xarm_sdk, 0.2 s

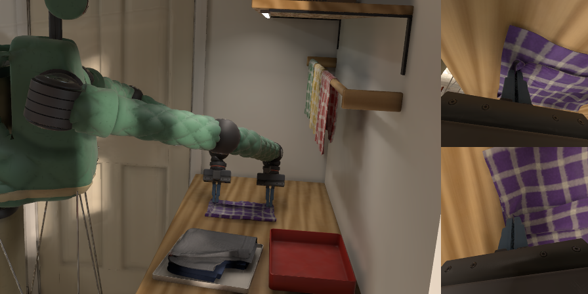R 839 263 826, -10 -36 -93, -96 27 0, 2. L 632 328 825, -11 -42 -90, 96 -27 0, 2. Base. Camera 250 -1641 1529, 19 95 -23, 98 -18 5
right.set_servo_cartesian([839.3, 262.6, 825.8, -179.9, -21.9, -105.5])
right.set_gripper_position(17)
left.set_servo_cartesian([632.2, 327.9, 825.4, 179.7, 25.8, 74.5])
left.set_gripper_position(17)
base.move(0.0, 0.0, 0.0)

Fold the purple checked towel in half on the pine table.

right.set_servo_cartesian([841.8, 262.3, 825.7, -180.0, -21.9, -105.5])
right.set_gripper_position(94)
left.set_servo_cartesian([629.4, 330.0, 825.6, 179.8, 25.8, 74.5])
left.set_gripper_position(95)
base.move(0.0, 0.1, 0.0)
